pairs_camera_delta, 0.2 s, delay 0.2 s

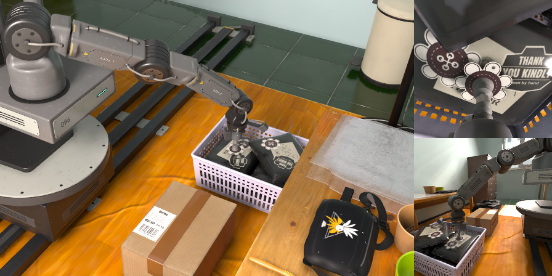R 97 39 1760, -3 78 63, 14 62 -77, 0. Camera 1253, 4 -78 -62

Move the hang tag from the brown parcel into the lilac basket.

position x=-1 y=+7 z=+4 rotation rx=-0.3 ry=-0.6 rz=+0.8
